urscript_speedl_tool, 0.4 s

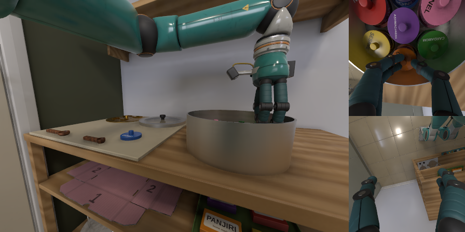R 388 -101 -170, 0 100 0, -82 -1 57, 126, tips 0 -75 146, 12 74 147, -12 74 147. L 202 57 259, -2 100 -6, 36 6 93, 16, tips 0 17 145, 12 -13 145, -12 -18 147. Base. Head 34 9. Camera 121, 0 15 99, 100 0 0

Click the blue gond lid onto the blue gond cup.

speedl(in_tool([0.000, 0.000, 0.000, 0.00, 0.00, 0.00]), a=5) # right
rq_move(0) # right
set_thumb([0.000, 0.000, 0.000]) # right
set_index([0.000, 0.000, 0.000]) # right
set_middle([0.000, 0.000, 0.000]) # right
speedl(in_tool([0.008, -0.006, -0.087, 0.00, 0.00, 0.00]), a=5) # left
rq_move(207) # left
set_thumb([0.000, -0.004, 0.001]) # left
set_index([0.000, 0.006, 0.001]) # left
set_middle([0.000, 0.004, 0.000]) # left
set_base([0.000, 0.000, 0.000])
set_head([0.00, 0.00])
